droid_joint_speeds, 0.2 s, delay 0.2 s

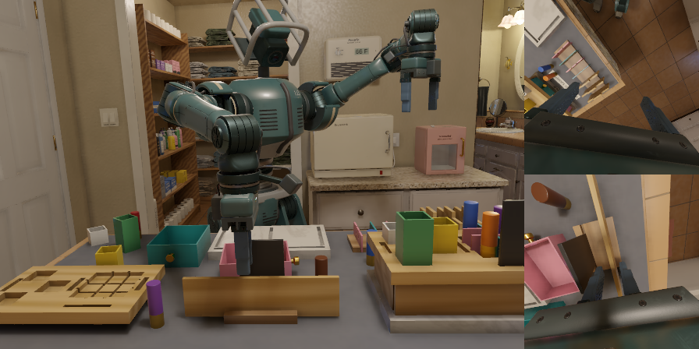R joints 98 42 -120 41 -67 79 -55, 584 -468 108, 0 1 -100, 77 -64 0, 28. L joints 123 27 -105 76 -62 98 -133, 505 149 336, 0 0 -100, 0 100 0, 110. Torso joints 436. Base. Camera 1087 -787 365, -80 57 -18, 59 81 -4

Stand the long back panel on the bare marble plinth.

[-0.14, -0.05, 0.03, -0.09, 0.02, -0.09, -0.04, 0.74, 0.00, 0.00, 0.00, 0.00, 0.00, 0.00, 0.00, 0.00, 0.000, 0.000, 0.000, 0.00]
